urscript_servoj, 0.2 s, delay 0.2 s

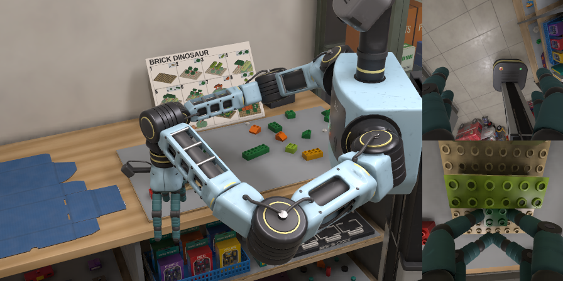R joints 50 42 -58 73 -117 87 2, 524 -306 41, -6 -1 -100, -92 -38 6, 24, tips 18 -16 130, 19 24 131, -19 5 127, -19 -5 126. L joints 78 47 -60 98 -96 112 -42, 489 229 297, 0 0 -100, 0 -100 0, 112, tips 19 66 131, 19 -66 131, -19 -66 131, -19 66 131. Torso joints 806. Base. Camera 322 1175 1012, 7 -87 -49, -100 -6 -4
servoj([0.8784, 0.7404, -1.0159, 1.2727, -2.0374, 1.5235, 0.0269]) # right
rq_move(200) # right
set_thumb([0.018, -0.016, 0.130]) # right
set_index([0.019, 0.024, 0.131]) # right
set_middle([-0.019, 0.005, 0.127]) # right
set_ring([-0.019, -0.005, 0.126]) # right
servoj([1.3658, 0.8141, -1.0444, 1.7019, -1.6701, 1.9590, -0.7398]) # left
rq_move(0) # left
set_thumb([0.019, 0.066, 0.131]) # left
set_index([0.019, -0.066, 0.131]) # left
set_middle([-0.019, -0.066, 0.131]) # left
set_ring([-0.019, 0.066, 0.131]) # left
set_torso([0.806])
set_base([0.000, 0.000, 0.0000])

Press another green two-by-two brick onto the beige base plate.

servoj([0.8711, 0.7168, -1.0257, 1.2206, -2.0467, 1.4911, 0.0052]) # right
rq_move(234) # right
set_thumb([0.018, 0.014, 0.114]) # right
set_index([0.019, -0.024, 0.098]) # right
set_middle([-0.019, -0.026, 0.101]) # right
set_ring([-0.019, 0.025, 0.101]) # right
servoj([1.3682, 0.8045, -1.0483, 1.6869, -1.6746, 1.9590, -0.7454]) # left
set_base([0.000, 0.000, -0.0002])
